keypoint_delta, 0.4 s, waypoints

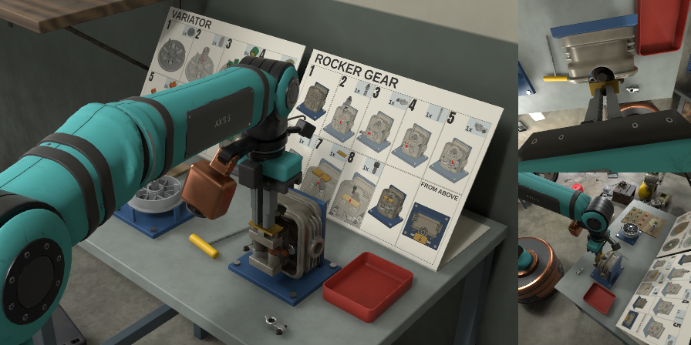R 9 620 951, 0 100 0, 80 0 -60, 9. Camera 756, 0 49 87, 100 0 0

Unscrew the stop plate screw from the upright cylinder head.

R500500500488501509512501491
